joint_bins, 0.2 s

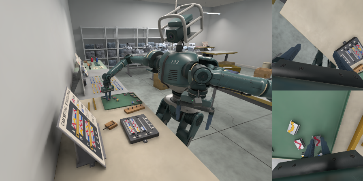R joints 80 82 -104 98 -95 65 -82, 377 -470 27, 0 1 -100, 99 16 0, 21. L joints 136 90 -121 133 -80 100 -113, 297 349 232, 0 0 -100, 39 -92 0, 110. Torso joints 420. Base. Camera 752 634 574, -49 -79 -38, -85 53 0

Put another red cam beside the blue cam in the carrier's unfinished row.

134 133 135 137 129 141 131 28 128 128 128 128 128 128 128 255 128 128 128 128
